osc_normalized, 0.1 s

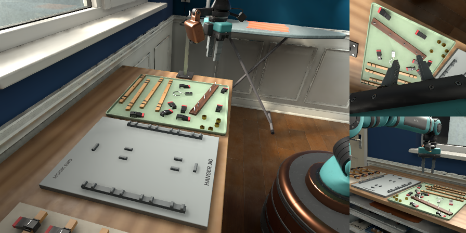R 683 -70 201, 0 0 -100, -49 87 0, 39. Base. Camera 738 763 467, 7 -83 -55, -99 -12 4

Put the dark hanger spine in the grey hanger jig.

[0.003, -0.025, -0.069, -0.002, 0.001, 0.112, 0.28, 0.000, 0.000, 0.000]
